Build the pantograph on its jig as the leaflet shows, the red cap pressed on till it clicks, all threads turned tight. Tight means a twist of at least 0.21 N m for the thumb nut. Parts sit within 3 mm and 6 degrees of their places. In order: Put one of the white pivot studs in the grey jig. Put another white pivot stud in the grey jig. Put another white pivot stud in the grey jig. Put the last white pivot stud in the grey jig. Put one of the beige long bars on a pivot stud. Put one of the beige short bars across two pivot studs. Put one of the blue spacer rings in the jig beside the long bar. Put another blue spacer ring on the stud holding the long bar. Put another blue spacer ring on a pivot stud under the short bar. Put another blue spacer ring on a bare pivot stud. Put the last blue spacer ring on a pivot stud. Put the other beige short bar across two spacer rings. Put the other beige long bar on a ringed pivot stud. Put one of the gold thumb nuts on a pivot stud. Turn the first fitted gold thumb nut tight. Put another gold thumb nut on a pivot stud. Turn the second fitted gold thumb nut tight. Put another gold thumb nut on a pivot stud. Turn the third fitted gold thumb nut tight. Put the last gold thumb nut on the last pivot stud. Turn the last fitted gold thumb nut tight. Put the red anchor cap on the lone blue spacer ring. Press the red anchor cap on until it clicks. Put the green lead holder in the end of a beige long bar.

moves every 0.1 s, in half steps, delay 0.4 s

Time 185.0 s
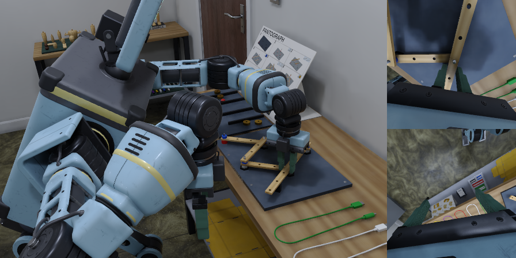C528 R493630401499600500502501600110e442608355 L554675499501600499583499444029e513620565

L499450513500492500500
L498458533500480500500
L496472548500470500500
L495484554500466500500
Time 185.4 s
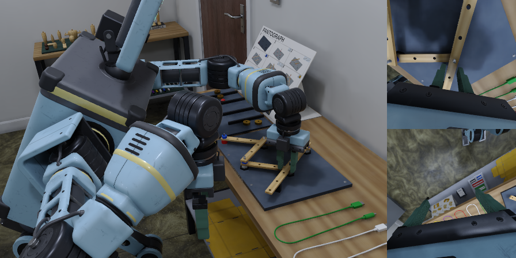C528 R494630401499600499502501600110e442608355 L554673499501600499583499444028e513620565

L496494555500466500503
L496500555501466502500e489496553
L494502557501464502500e488494551
L494500557500464500500
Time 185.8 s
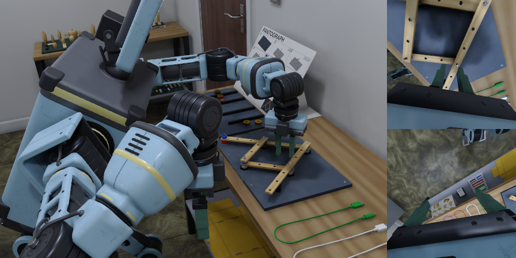C528 R494630401499600500502500600110e442608355 L554665507501600499591499458028e512616572

L494500557500466500500
L494500557500466500500
L494500557500464500500
L495500558500464500500
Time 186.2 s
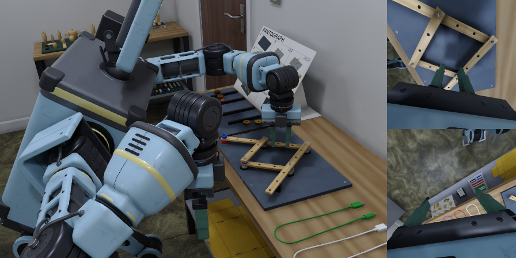C528 R494630401499600500502500600110e442608355 L552665519501600499599499484031e510615583

L495500558501464502503
L494500557501466502500e478496543
L494502557500466500500e476496544
L496500555500464500500e475496543
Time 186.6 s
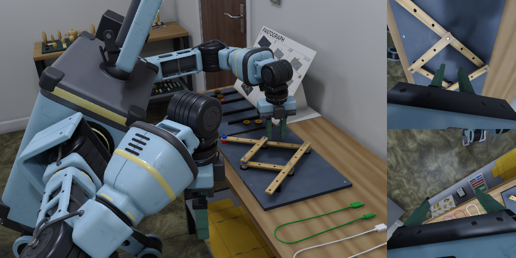C528 R493630401499600500502500600110e442608355 L551665531501600499599499510031e506616594

L494500557500464500500
L494498557500466500500
L495500558500466500503
L497500557500464500500
